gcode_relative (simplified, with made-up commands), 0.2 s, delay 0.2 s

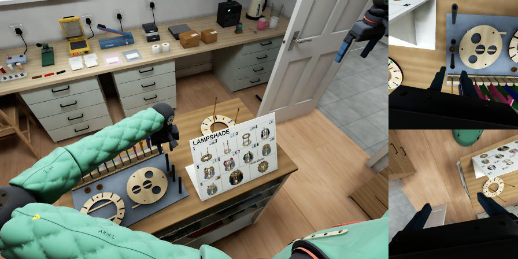R 631 -389 534, 0 0 -100, 0 100 0, 110. L 667 329 185, -1 0 -100, 0 100 0, 36. Base. Camera 107 410 970, 61 -22 -76, -31 -95 3

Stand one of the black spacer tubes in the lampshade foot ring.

T2 G91 G1 X-0.5 Y-0.1 Z-0.5
